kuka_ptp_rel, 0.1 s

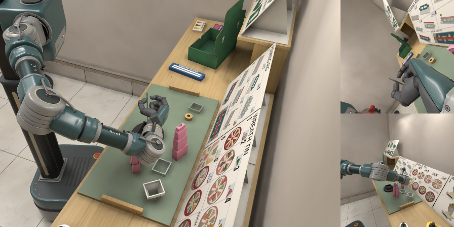R joints 92 66 -125 77 14 81 155, 462 -231 200, -58 81 7, 80 59 -11, 5, tips 17 32 107, 18 62 108, 7 43 74, -10 41 65, -22 40 59. Torso joints 658. Base. Camera 543 -1042 891, 0 73 -68, 100 3 3

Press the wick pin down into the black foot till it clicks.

PTP_REL {A1 -0.32, A2 -0.91, A3 0.33, A4 -2.80, A5 -0.17, A6 1.88, A7 0.05}
GRIP(5.8)
